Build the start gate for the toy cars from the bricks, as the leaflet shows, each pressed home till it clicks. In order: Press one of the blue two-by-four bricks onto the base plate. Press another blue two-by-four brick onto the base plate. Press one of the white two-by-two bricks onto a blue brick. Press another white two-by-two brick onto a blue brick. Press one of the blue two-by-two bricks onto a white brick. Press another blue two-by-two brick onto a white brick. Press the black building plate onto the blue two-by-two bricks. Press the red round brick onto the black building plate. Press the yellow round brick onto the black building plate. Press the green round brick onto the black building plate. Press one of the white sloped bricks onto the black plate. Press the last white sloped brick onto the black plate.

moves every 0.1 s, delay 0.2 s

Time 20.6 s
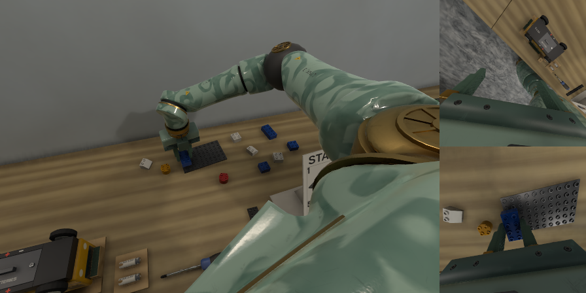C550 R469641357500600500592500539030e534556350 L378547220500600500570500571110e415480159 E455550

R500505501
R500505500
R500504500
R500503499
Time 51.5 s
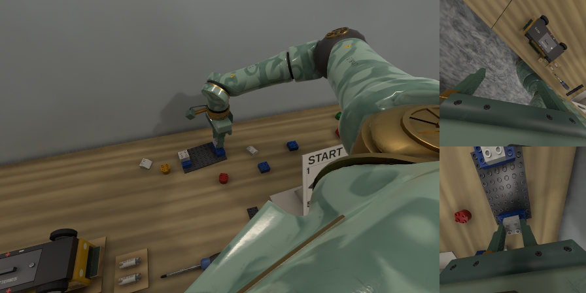C550 R498638371500600500461500592030e559549350 L378548220500600500570500571110e415480159 E455550

hold
R499500499
R499501499500499500500
R500504499
R500505500
R500504500
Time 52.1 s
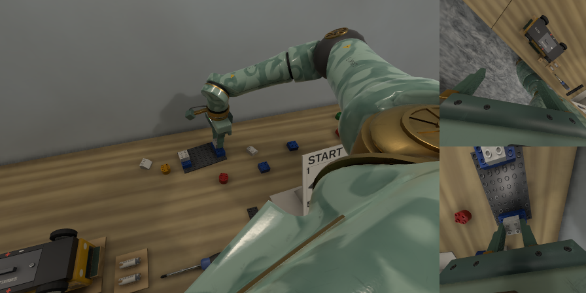C550 R498638371500600500460500592030e559550350 L378548220500600500570500571110e415480159 E455550

R500503500
R500503500
R500503499
R501505499
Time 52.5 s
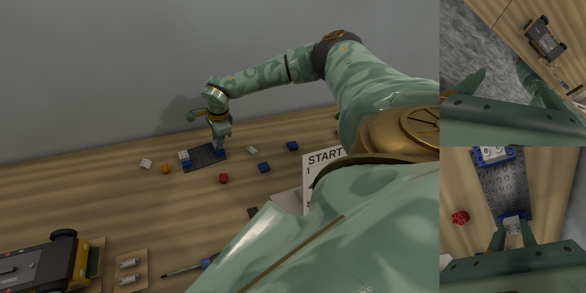C550 R498640371500600500460500592030e558551350 L378548220500600500570500571110e415480159 E455550

R501509499
R501511499
R501510499
R501511499
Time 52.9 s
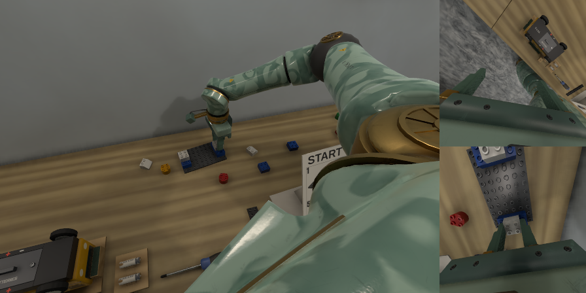C550 R498642371500600500460500592031e557552350 L378548220500600500570500571110e415480159 E455550

hold
hold
R501505499
R501501499499500500513
R501500499
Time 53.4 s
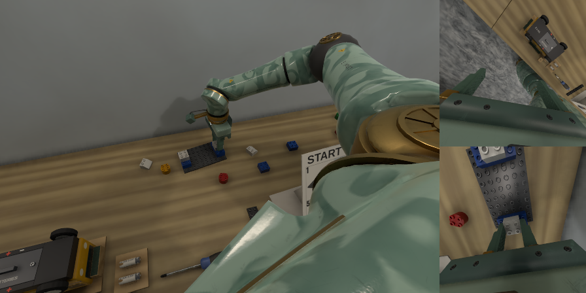C550 R498642371500600501460499592030e557552350 L378548220500600500570500571110e415480160 E455550

R501499500500500500500
R500498500
R500497500
R500488500
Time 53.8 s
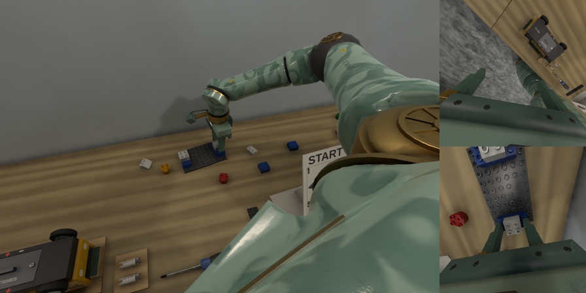C550 R498642371500600500460500592043e558551350 L378548220500600500570500571110e415480159 E455550

R501478500
R506475500
R513477500500501500510
R524483501500502500500
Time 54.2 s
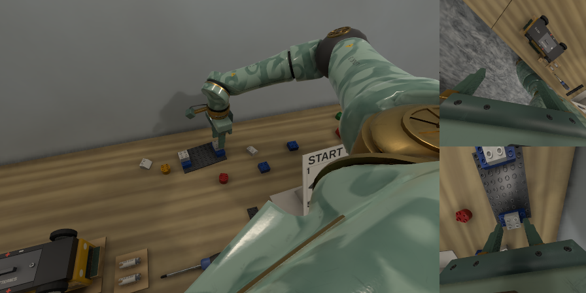C550 R498635371500600500460500592043e560549350 L378548220500600500570500571110e415480159 E455550

R535489503500502500500
R545494504500503500500
R552499503500504500500
R554503503500505500500
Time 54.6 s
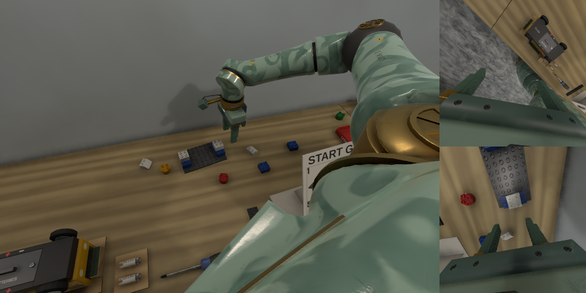C550 R514629372499600501464499593053e575544345 L378548220500600500570500571110e415480159 E455550

R554506503499505499500
R555508504500505499500
R554508504500505500500
R553507503500505500500
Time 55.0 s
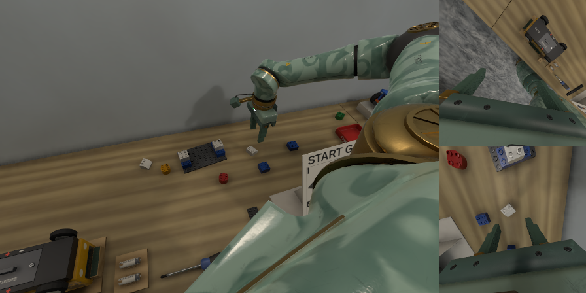C550 R537631373500600500471500596053e590543336 L378548220500600500570500571110e415480159 E455550

R550507503500504499500
R543507503500503499500
R534506502500502500500
R525504502e509501491 Le500500501
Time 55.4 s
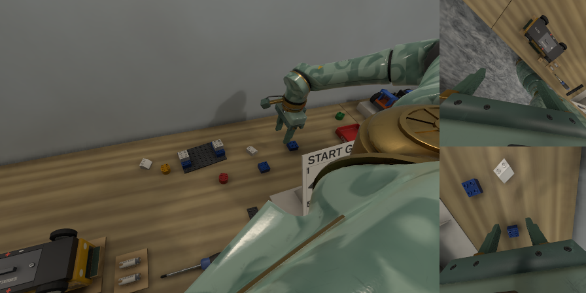C550 R557634375500600500476500597053e598541330 L378548220500600500570500571110e415480159 E455550

R519502501500501500500
R512501501
R508501500
R503500500
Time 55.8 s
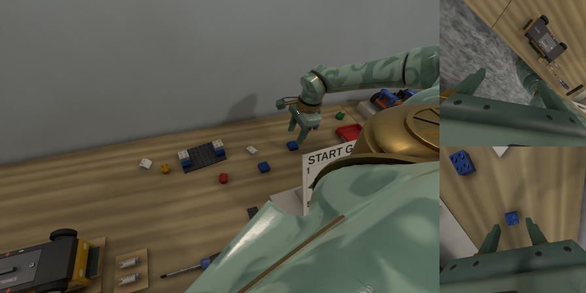C550 R568636376499600500478500598053e602541325 L378547220500600500570500571110e415480159 E455550

hold
hold
R500500500
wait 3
R499508499
R499517498
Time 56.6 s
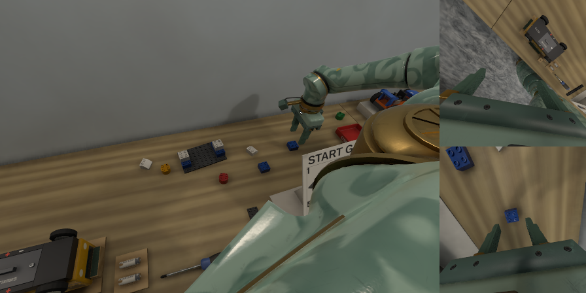C550 R569636376499600500478500598053e602541325 L378548220500600500570500571110e415480159 E455550

R500521498500500499500
R500521499
R500517499
R500512499
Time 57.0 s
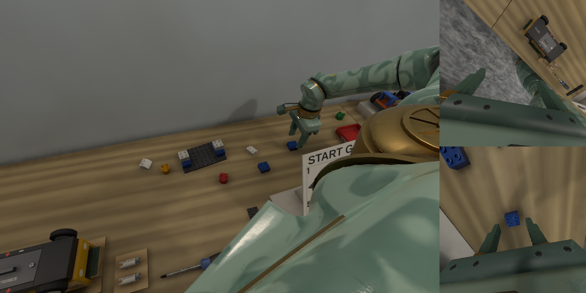C550 R568644375500600500478500598053e598542329 L378548220500600500570500571110e415480159 E455550

R500508500
R500505500
hold
hold
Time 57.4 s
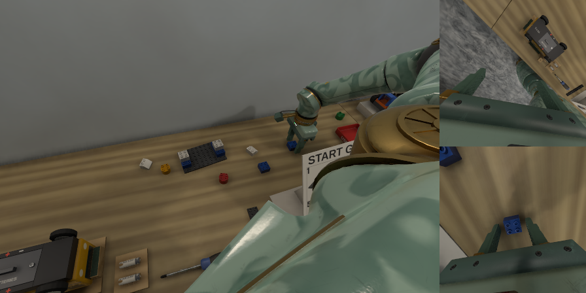C550 R568649375500600500478500598053e596543331 L378548220500600500570500571110e415480159 E455550

R500500499501500500460
R500500500501500500460
R501500500500500500460
R500500500499500500490
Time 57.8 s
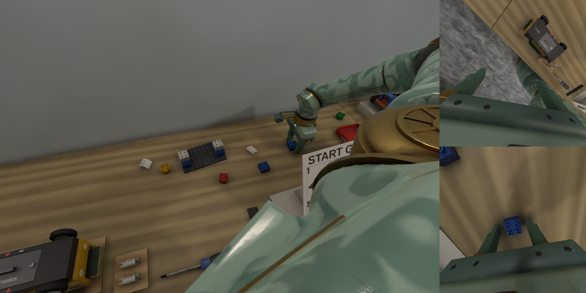C550 R568649375500600500478500598045e596543331 L378548220500600500570500571110e415480159 E455550

R500500499500500500490
R500500499500500500490
hold
hold
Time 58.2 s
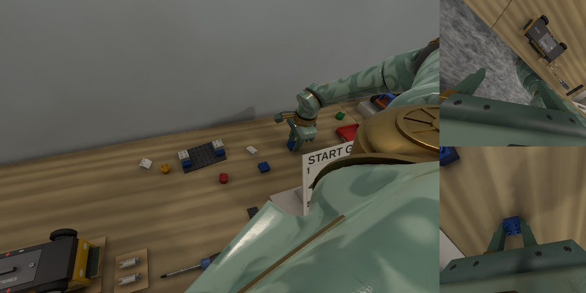C550 R568649375500600500478500598030e596543331 L378548220500600500570500571110e415480159 E455550

hold
hold
R500489500
R498477500
R494470500
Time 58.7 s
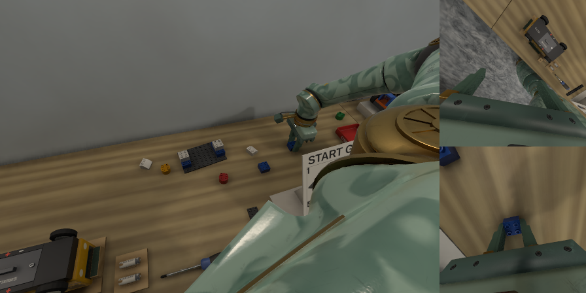C550 R568647375500600500478500597030e597543330 L378548220500600500570500571110e415480159 E455550

R487468499500499500500
R479471499500498500500
R472473499500497500500
R465476498500497500500
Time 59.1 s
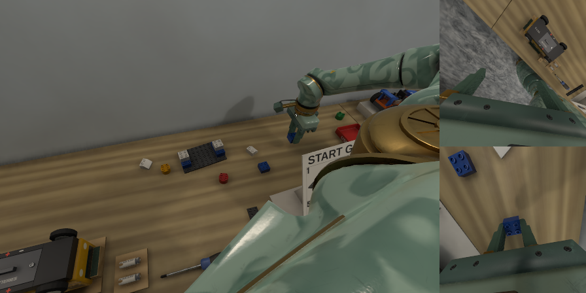C550 R563634375500600501476500597030e601541326 L378548220500600500570500571110e415480159 E455550

R458479497499496500500
R452483497499496500500
R451487497500496501500
R450489497500496501500
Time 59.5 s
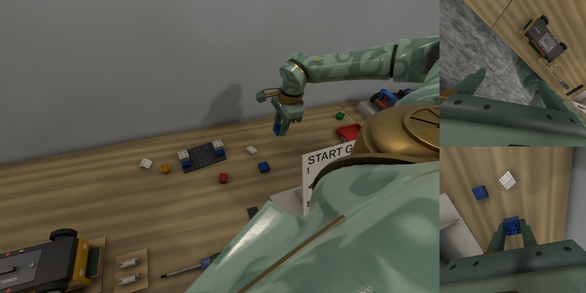C550 R545625374501600500471500596030e596541331 L378548220500600500570500571110e415480159 E455550

R449491496500496500500
R449493497500496500500e467500523
R449495497500496501500
R452498497500497501500
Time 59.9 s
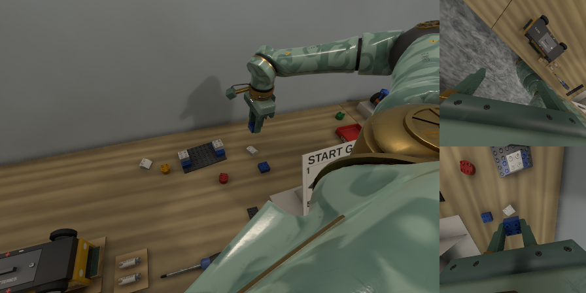C550 R523621372500600500465500594030e583542341 L378548220500600500570500571110e415480159 E455550

R457503496500497500500
R463508498
R472513498500499501500
R482518498500499501500
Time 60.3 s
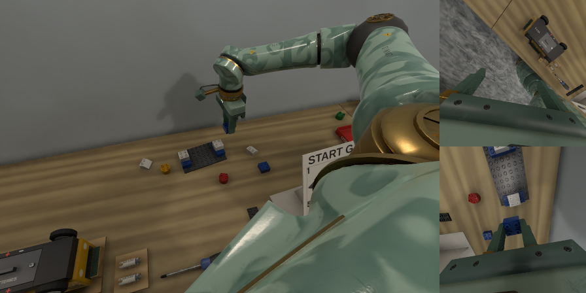C550 R504622371501600500461500592030e568543348 L378548220500600500570500571110e415480159 E455550

R492521499
R498519500
R500515500
R501511500
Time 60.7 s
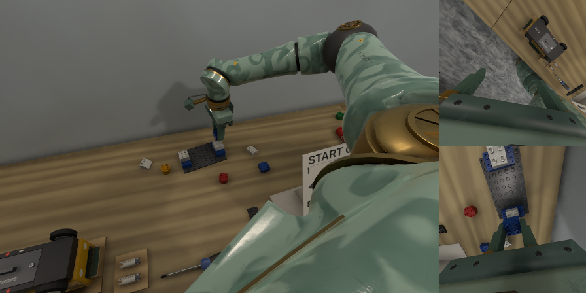C550 R498630371500600500461500592030e562547349 L378547220500600500570500571110e415480159 E455550

R500507499
hold
hold
hold
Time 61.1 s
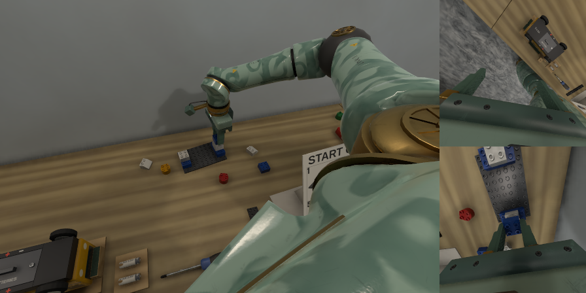C550 R498634371500600500461500592030e561549349 L378547220500600500570500571110e415480159 E455550

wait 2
R500501500
R500502501500499500500
R500503500
R500503500
